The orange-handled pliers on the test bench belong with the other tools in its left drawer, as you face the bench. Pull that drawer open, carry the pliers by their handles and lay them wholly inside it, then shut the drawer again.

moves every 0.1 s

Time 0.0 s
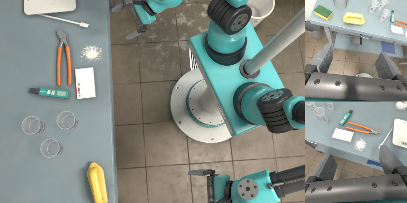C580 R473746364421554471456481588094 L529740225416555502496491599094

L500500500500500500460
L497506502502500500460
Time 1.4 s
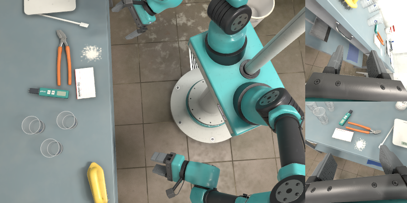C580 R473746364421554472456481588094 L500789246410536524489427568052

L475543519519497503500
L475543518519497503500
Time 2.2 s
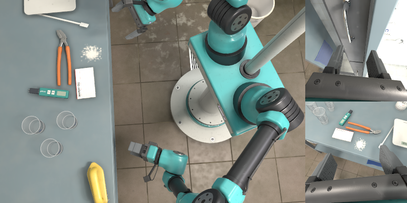C580 R473746364421554472456481588094 L476825260405514529491402519052

L467525504515497502500
L471518501512498502500
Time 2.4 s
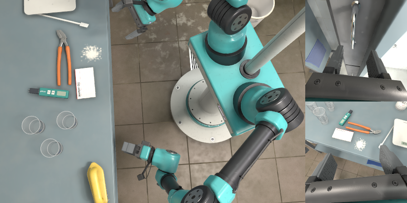C580 R473746364421554472456481588094 L468830261405509528493401508052

L479511499508499501500
L488505499505499500500
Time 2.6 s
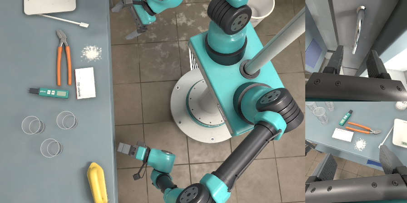C580 R473746364421554472456481588094 L464831260404507528493400503052

L495502500
hold
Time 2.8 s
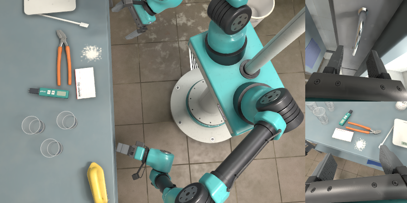C580 R473746364421554472456481588094 L464832260404507528493400502052

hold
L499500500500500500476
L491500502
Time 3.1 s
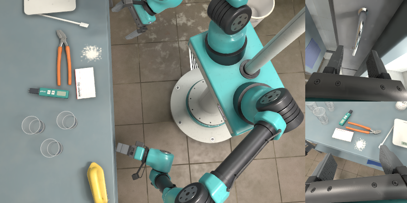C580 R473746364421554471456481588094 L463832260404507528493400501048

L482501505
L477501507
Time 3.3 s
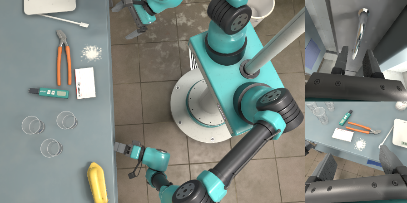C580 R473746364421554472456481588094 L459832262404507528493400501030

L476501507
L479501507
